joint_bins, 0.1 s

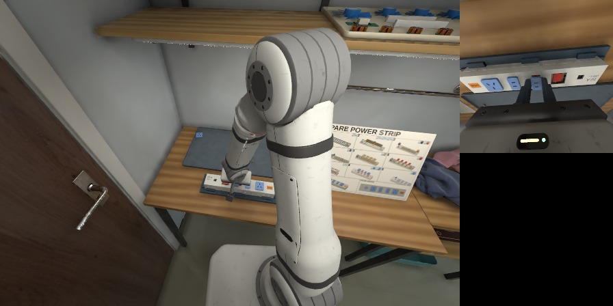R joints -27 21 142 -90 11 -57, 424 139 71, 34 -4 -94, 13 99 0, 22. Torso joints 456. Base. Camera 3 153 726, 67 2 -74, 4 -100 0

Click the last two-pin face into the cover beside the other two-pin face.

128 129 128 123 128 133 0 128 128 128 128
